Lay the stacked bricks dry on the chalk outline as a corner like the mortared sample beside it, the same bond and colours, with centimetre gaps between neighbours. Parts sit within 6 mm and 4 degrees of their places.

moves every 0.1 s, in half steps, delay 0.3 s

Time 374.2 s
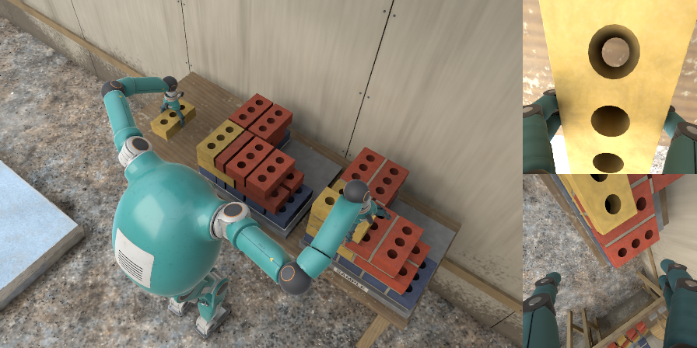C554 R596814423536593504583467545126t500425646i512574647m488574647e532790367 L403901625495600504580507440096t500560646i512447647m488447647e359812573

L501438497
L503438496
L502436499
L501438497
L501438497
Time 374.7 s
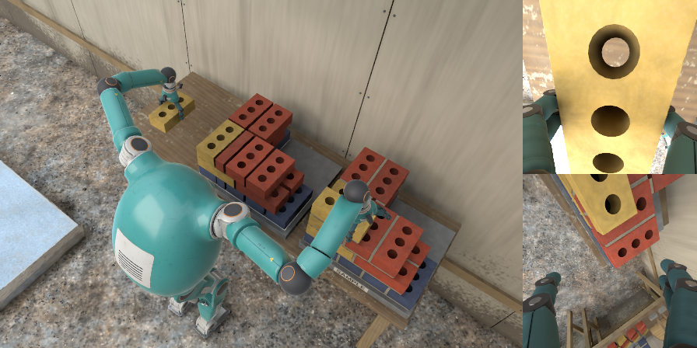C554 R597814423536593504583467545126t500425646i512574647m488574647e532789367 L403888625494600504580507440096t500560646i512447647m488447647e357806571

L501438497
L503438496
L504438494500498500500
L511438481500492500500
L520438460500482500500
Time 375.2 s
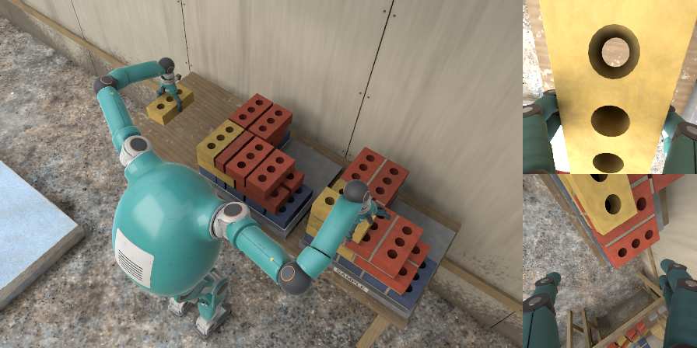C554 R596814423536593504583467545126t500425646i512574647m488574647e532789367 L403874625495600504580507440096t500560646i512447647m488447647e355802569

L530438440500474500500
L537438427500468500500
L541444423499464498500
L545454421499462498500
L547462424498462501500
